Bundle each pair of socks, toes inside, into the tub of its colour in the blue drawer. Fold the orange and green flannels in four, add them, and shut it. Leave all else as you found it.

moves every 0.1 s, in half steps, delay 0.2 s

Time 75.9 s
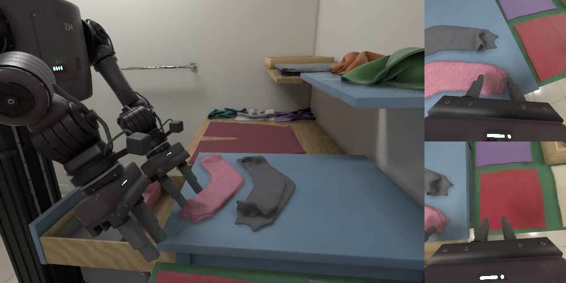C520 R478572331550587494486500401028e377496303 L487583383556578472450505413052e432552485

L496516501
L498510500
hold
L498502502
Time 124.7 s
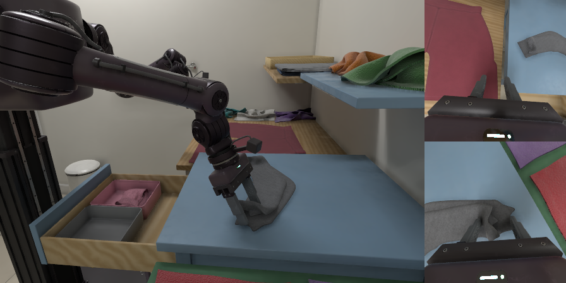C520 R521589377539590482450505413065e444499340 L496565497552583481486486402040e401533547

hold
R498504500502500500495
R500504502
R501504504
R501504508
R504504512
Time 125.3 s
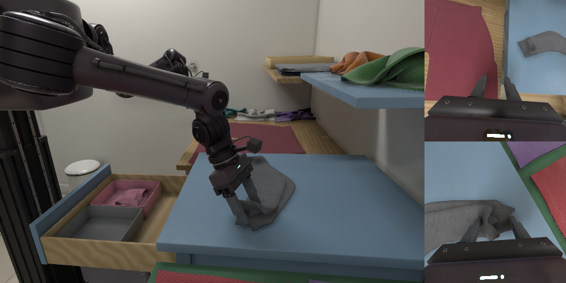C520 R521589377539590482450505414066e444499340 L496565497552583481486486402040e401533547

R504504512500500500495
R504504512
R504504512502500500495
R502504512
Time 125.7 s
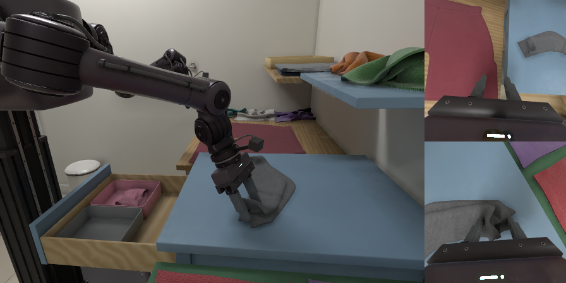C520 R522590379539590482450504414056e445500343 L496565497552583481486486402040e401533547

R501504510502500500495
R501504506
R501504504500500502495
hold
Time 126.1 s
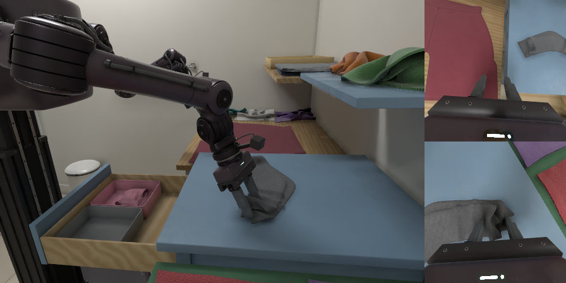C520 R523590382540590482450505414046e446500345 L496565497552583481486486402040e401533547

R498504502502498500495
hold
R495504497500500500495
hold
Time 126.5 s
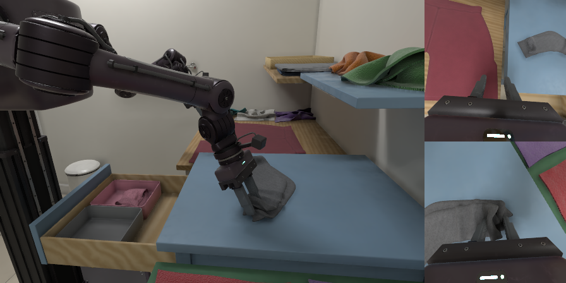C520 R524590383539590482450505413036e447500345 L496565497552583481486486402040e401533547

R496504499500500502495
Re505496507
R495504497500500500495
hold
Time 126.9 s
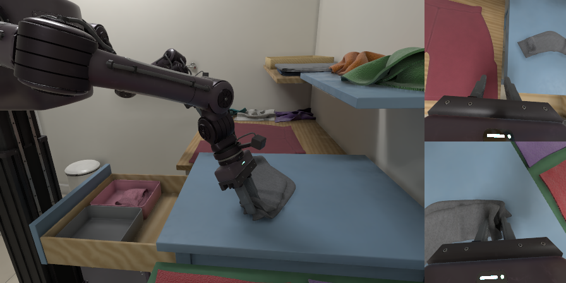C520 R524590383539590483450505413026e447500345 L496565497552583481486486402040e401533547

R495504497498500502495
hold
R495504497500500500495
hold
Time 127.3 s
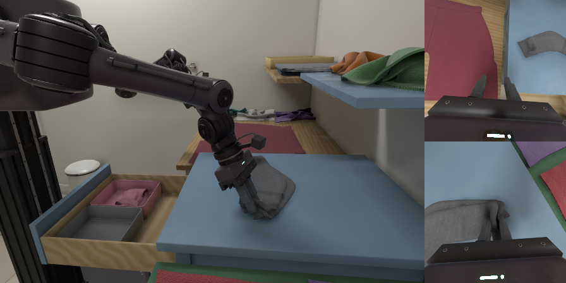C520 R524590383540590483450505413017e447499346 L496565497552583481486486402040e402533547

R495504495500500502497
hold
R495504497498500502497
hold
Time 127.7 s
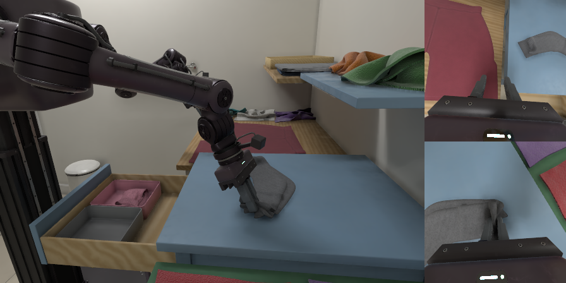C520 R524590383540590483450506413009e447499345 L496565497552583481486486402040e402533547

R495504497500500500500
hold
hold
R495504497500500502497
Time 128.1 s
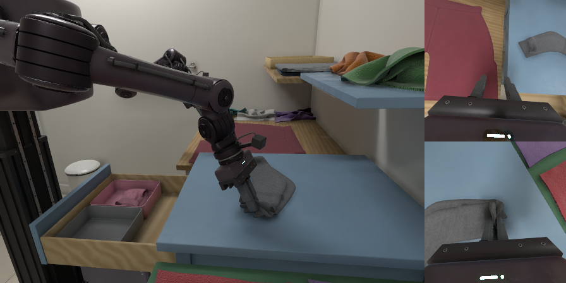C520 R524590383540590483450505413007e447499345 L496565497552583481486486402040e402533547

R496504499e496524503
Re488546498
Re484554498
Re482554500
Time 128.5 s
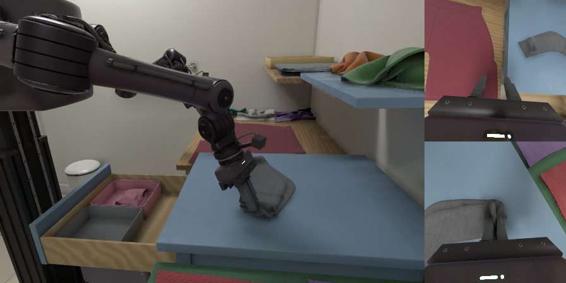C520 R524590383539590483450505413007e446501345 L496565497552583481486486402040e402533547

Re480556503
Re481552507
Re481550509
Re480550513
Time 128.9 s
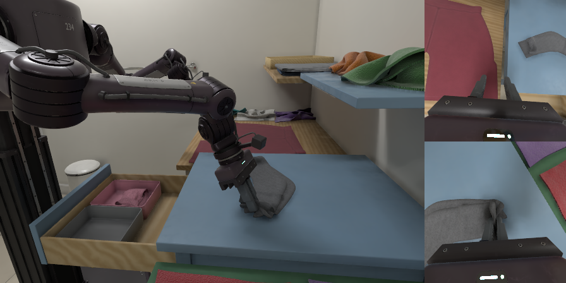C520 R524590383539590483450505413007e442512344 L496565497552583481486486402040e402533547

Re478550515
Re478548517
Re476548519
Re477546521
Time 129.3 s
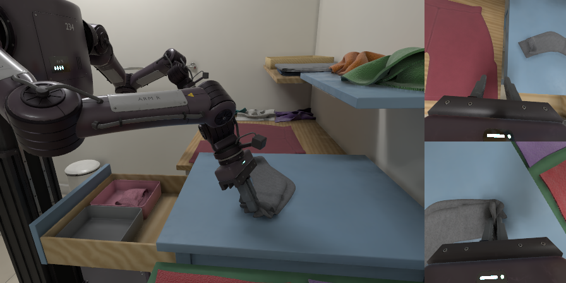C520 R524590383539590483450505413007e437523346 L496565497552583481486486402040e402533547

Re475542522
Re475540524
Re475538524
Re475536522
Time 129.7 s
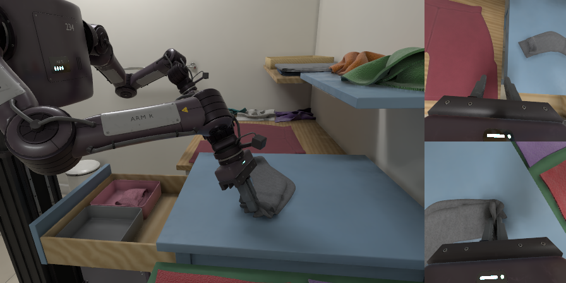C520 R524590383539590483450505413007e432533350 L496565497552583481486486402040e402533547

Re475532522
Re477528521
Re478526519
Re478522517
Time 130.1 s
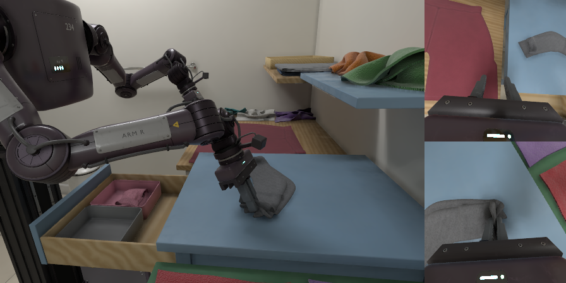C520 R524590383539590483450505413007e426541355 L496565497552583481486486402040e402533547

Re480520517
Re482516515
R497504496498500500500e486514514
R498498498496498501500e493506507
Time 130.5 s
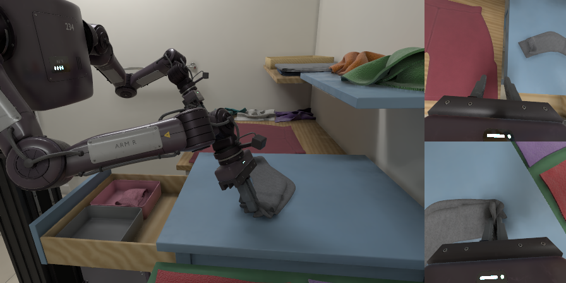C520 R524590383539590483450505413007e421546359 L496565497552583481486486402040e402533547

R498490500496496499500
R501476504492494499500
R501462508488492500500
R504458518486488498500
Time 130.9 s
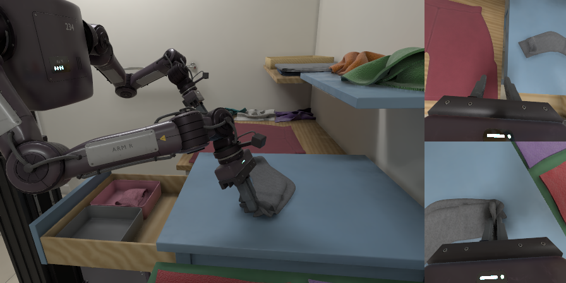C520 R524589383540590482452504413007e419548361 L497565497552583481486486402040e402533547

R507462523484486498500
R509466525484484498500
R510472529484484498500
R510474531483484496500
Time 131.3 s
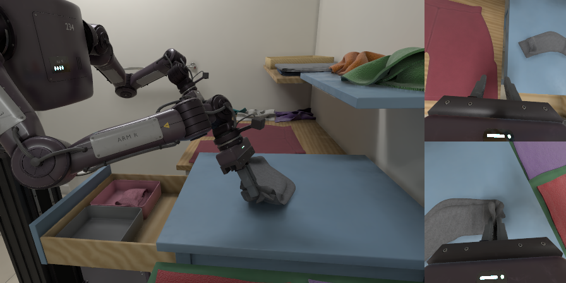C520 R525581387542587476459494409007e423545361 L496565497552583481486486402040e402533547

R512476531483484496500
R510480531483484496500
R511484533483482496500
R511488535483482496500
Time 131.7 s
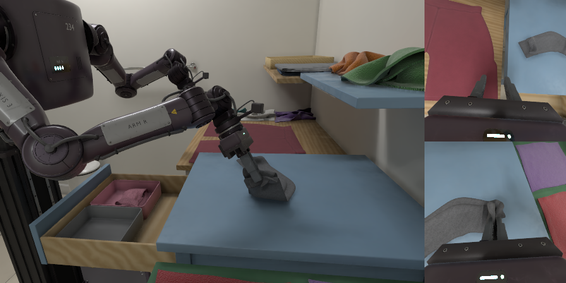C520 R528575393547583470470483406006e428541361 L496565497552583481486486402040e402533547

R511490537483484496500
R513492537483484496500
R513494537483486496500
R513502537484492498500
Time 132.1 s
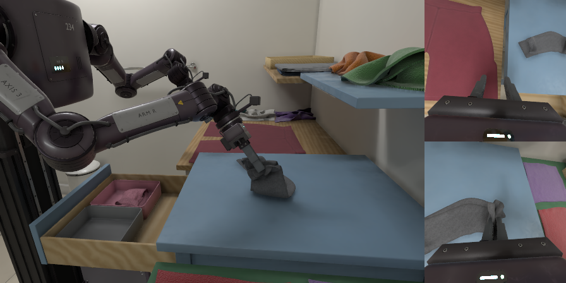C520 R531573401554577466481471406006e434536362 L496565497552583481486486402040e402533547

R513508537484496502500
R513512535484498502500
R511518533484500502500
R505526524484500502500
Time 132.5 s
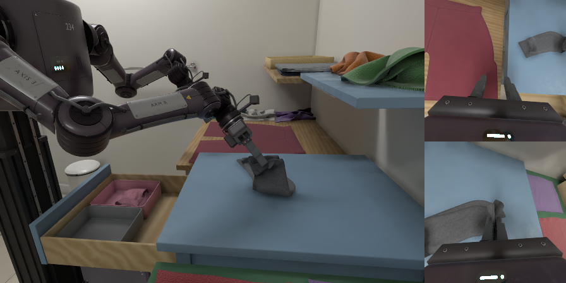C520 R535573410557572460487459410006e440530369 L496565497552583481486486402040e402533547

R502528516486500502500
R501522506490500501500
R500514502
R498506498498498500500
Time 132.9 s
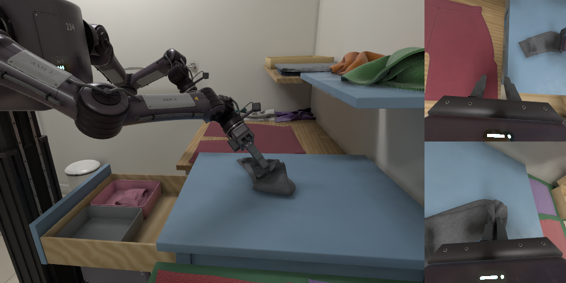C520 R537579416555568451488449415006e444526380 L496565497552583481486486402040e402533547

hold
hold
hold
hold
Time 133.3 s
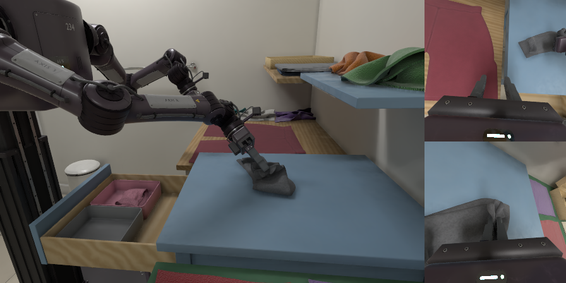C520 R537581416555567450489446416006e444525382 L496565497552583481486486402040e402533547

hold
R496500499
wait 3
R498498500
R498498502
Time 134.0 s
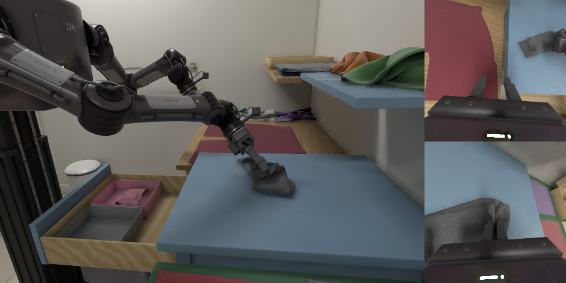C520 R537581416555567450489446416006e444525382 L496565497552583481486486402040e402533547

R497498506
R497500508
R499500506
R499498504
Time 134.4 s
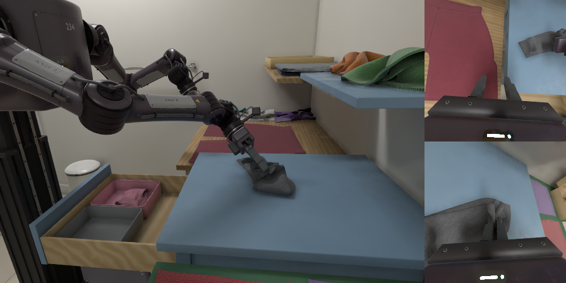C520 R537582417555567450489446416006e444525383 L496565497552583481486486402040e402533547

R498498500
hold
hold
hold
R498498500500500500530
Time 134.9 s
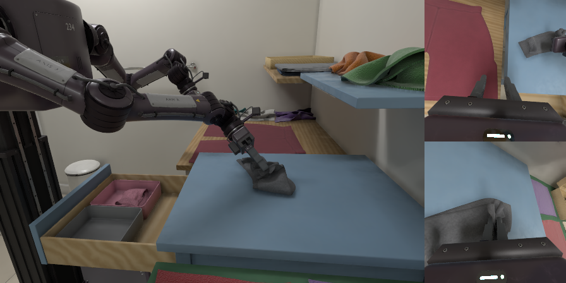C520 R537582418555567450489446416006e444525385 L496565497552583481486486402040e402533547

R498498502
hold
hold
hold
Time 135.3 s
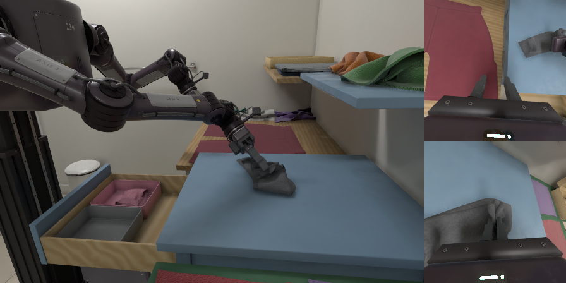C520 R538582419555567450488446416006e444524385 L496565497552583481486486402040e402533547

hold
hold
hold
hold
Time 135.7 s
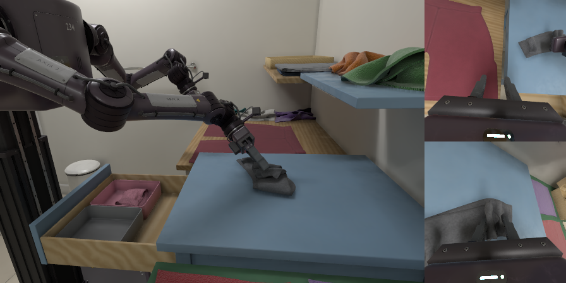C520 R538582419555567450489446416036e444524385 L496565497552583481486486402040e402533547

R494492501500500498528
R493484505
R493474511
R492466517
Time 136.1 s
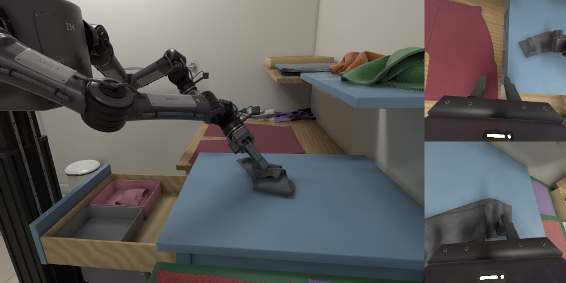C520 R537581419556566450488446416036e444524385 L497565497552583481486486402040e402533547

R489466524502498502500
R489472526506496501500
R490478532514490502500
R491482536521482505500
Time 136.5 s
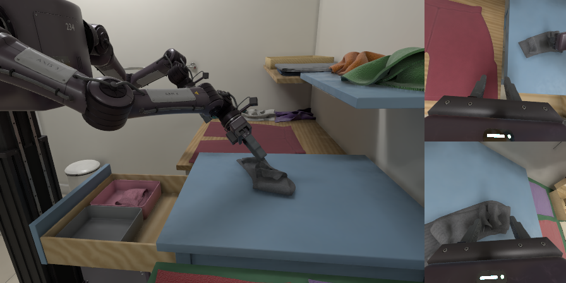C520 R536574424556567451490447416064e444524386 L496565497552583481486486402040e402533547

R489484540523480505500
R490486544525480505500
R490486548525480505500e494510497
R488490548525478505500
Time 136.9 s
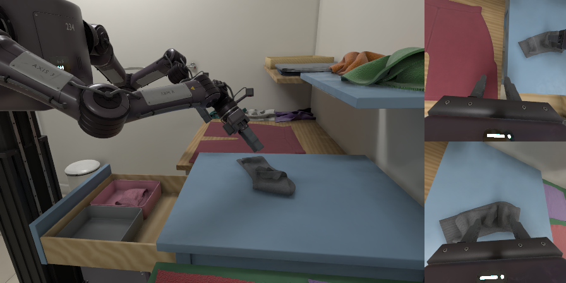C520 R534571433559575470502461408064e443527383 L496565497552583481486486402040e402533547

R488496548525480505500
R488502546523480503500
R488512548523480503500
R490524544521482505500
